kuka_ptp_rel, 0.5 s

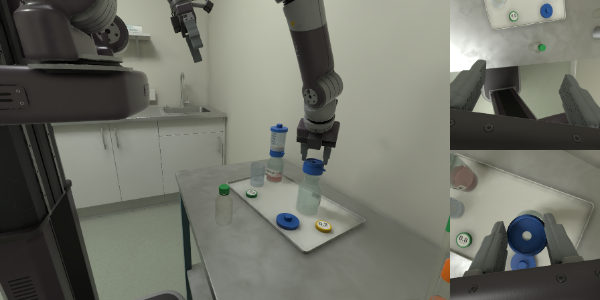R joints 3 58 17 79 82 20 60, 592 -142 192, 38 32 -87, 63 -77 -1, 47. L joints 3 -10 -3 145 34 39 142, 312 124 485, 24 -34 -91, -21 -93 29, 94. Torso joints 901. Base. Camera 144 -584 406, 33 88 -33, 94 -35 1

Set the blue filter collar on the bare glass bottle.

R: PTP_REL {A1 -0.88, A2 4.91, A3 -0.41, A4 -4.59, A5 0.36, A6 -0.38, A7 0.45}
R: GRIP(39.1)
L: PTP_REL {A1 0.08, A2 0.05, A3 0.02, A4 -0.03, A5 0.04, A6 0.01, A7 -0.11}
